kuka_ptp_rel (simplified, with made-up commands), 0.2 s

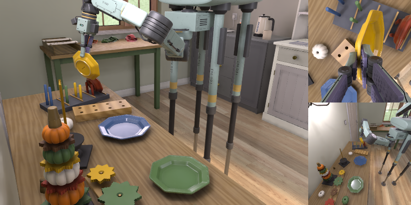R joints -35 110 64 112 73 99 -18, 627 -196 260, 23 -7 -97, -89 -42 -18, 5. Torso joints 615. Base. Camera 1159 877 499, -61 -69 -38, -75 66 0

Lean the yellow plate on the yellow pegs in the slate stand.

PTP_REL {A1 7.03, A2 0.80, A3 2.14, A4 -3.57, A5 1.84, A6 2.55, A7 5.17}
GRIP(0.5)
